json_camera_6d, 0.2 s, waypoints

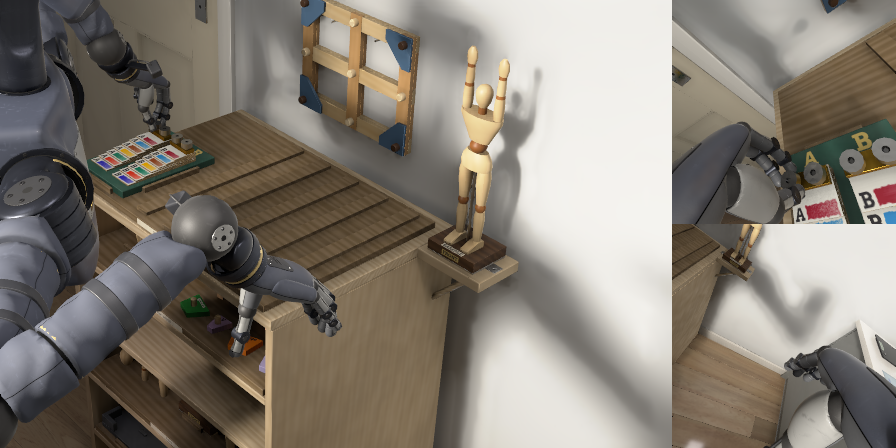R -72 136 1394, -3 85 53, 84 -26 48, 96, tips 15 -12 123, 21 106 124, 4 106 125, -13 107 122, -28 104 102. L -368 -207 2272, -4 85 52, -55 42 -72, 10, tips 22 -33 124, 24 -62 126, 4 -55 124, -10 -40 58, -21 -40 53. Base. Camera 1109, 4 -85 -53
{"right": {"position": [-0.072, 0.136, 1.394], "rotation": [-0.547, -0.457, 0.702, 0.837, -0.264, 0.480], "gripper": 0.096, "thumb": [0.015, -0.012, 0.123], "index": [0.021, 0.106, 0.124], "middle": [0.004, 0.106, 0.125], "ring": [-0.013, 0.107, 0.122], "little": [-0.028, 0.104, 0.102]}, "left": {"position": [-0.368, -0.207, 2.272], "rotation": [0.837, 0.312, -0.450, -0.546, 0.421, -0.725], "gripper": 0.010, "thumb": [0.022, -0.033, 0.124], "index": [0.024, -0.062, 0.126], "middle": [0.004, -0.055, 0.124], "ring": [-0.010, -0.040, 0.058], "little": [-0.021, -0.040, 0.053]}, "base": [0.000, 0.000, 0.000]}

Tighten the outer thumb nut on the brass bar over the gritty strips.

{"right": {"position": [-0.071, 0.136, 1.395], "rotation": [-0.547, -0.456, 0.702, 0.837, -0.263, 0.480], "gripper": 0.096, "thumb": [0.015, -0.012, 0.123], "index": [0.021, 0.106, 0.124], "middle": [0.004, 0.106, 0.125], "ring": [-0.013, 0.107, 0.122], "little": [-0.028, 0.104, 0.102]}, "left": {"position": [-0.367, -0.207, 2.273], "rotation": [0.747, 0.371, -0.552, -0.664, 0.369, -0.650], "gripper": 0.000, "thumb": [0.017, -0.069, 0.106], "index": [0.020, -0.039, 0.117], "middle": [0.005, -0.044, 0.117], "ring": [-0.010, -0.041, 0.056], "little": [-0.021, -0.041, 0.051]}, "base": [0.000, 0.000, 0.000]}
